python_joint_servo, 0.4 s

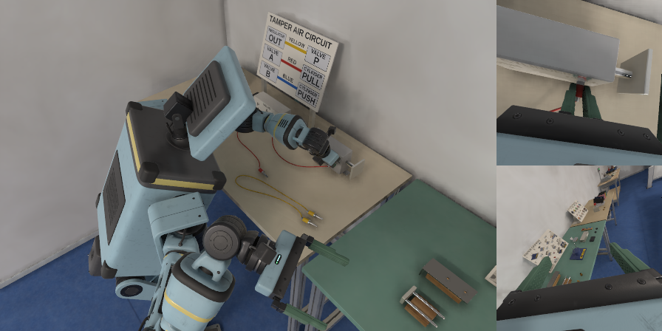R joints 117 117 -28 122 -112 87 53, 272 -630 455, 69 -67 -26, -72 -67 -19, 110. L joints 113 0 -78 63 -133 90 77, 677 -3 53, 49 15 -86, 30 -96 0, 13. Torso joints 361. Base. Camera 58 -871 1065, 22 68 -70, 94 -34 -4
right.servo_j([2.049, 2.035, -0.486, 2.133, -1.947, 1.520, 0.916])
right.gripper.move(0.110)
left.servo_j([1.964, -0.005, -1.368, 1.098, -2.318, 1.570, 1.345])
left.gripper.move(0.013)
torso.move(0.361)
base.move(0.000, 0.000, 0.000)

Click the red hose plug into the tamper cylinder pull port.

right.servo_j([2.050, 2.036, -0.486, 2.133, -1.946, 1.520, 0.916])
left.servo_j([1.964, -0.005, -1.367, 1.101, -2.314, 1.578, 1.349])
left.gripper.move(0.000)
